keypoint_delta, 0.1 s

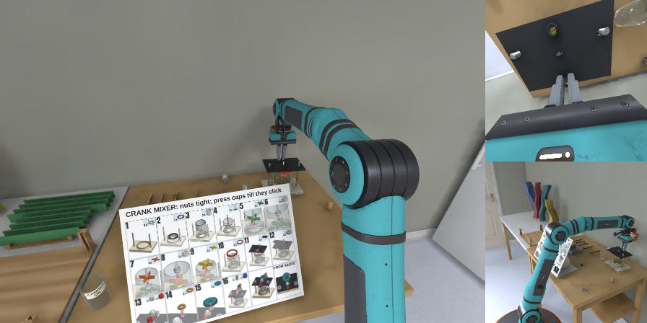R 173 451 894, 0 100 0, -99 0 -11, 9. Base. Camera 1393, 0 47 88, 100 1 0

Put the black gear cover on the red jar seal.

R500500500518501502480501498 B500500500
